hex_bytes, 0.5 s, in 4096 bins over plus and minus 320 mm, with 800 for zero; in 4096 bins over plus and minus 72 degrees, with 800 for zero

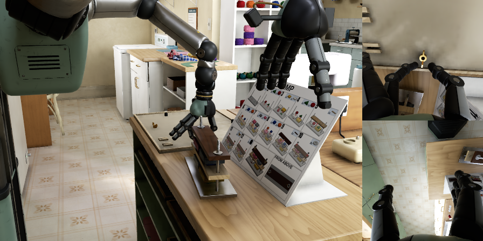R 192 119 589, 0 100 0, -30 0 95, 126, tips 0 -75 145, 23 74 147, 0 74 147, -23 74 147. L 70 427 1214, -7 100 -2, 97 7 25, 20, tips 0 21 145, 23 -102 129, 0 -17 147, -23 -102 129. Base. Camera 461, 0 28 96, 100 0 0

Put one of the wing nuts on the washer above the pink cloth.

8028007FF8008008000008008008008008008008008008008008008007FA7EF75F800800800DD28007F67FE800800800800800800800800800800800800
